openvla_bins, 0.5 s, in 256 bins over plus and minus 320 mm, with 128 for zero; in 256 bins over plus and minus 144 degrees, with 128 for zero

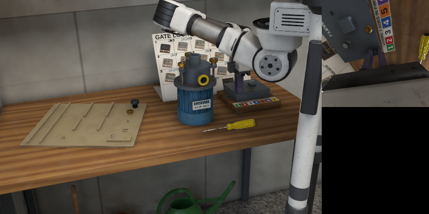R 313 -74 1539, 5 91 42, 20 40 -89, 15. Base. Camera 663, -5 -91 -41

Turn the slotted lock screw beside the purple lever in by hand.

128 128 128 129 137 132 0 128 128 128
